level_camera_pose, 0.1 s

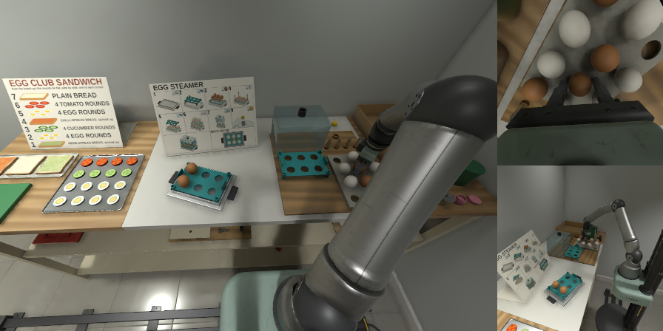R 437 577 484, 0 100 0, -68 0 -73, 51. Base. Head -2 49. Camera 626, 0 76 65, 100 0 0
R609644371500600500432500427051 B500500500 E500500

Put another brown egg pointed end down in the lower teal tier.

R609644371500600500432500427038 E499500
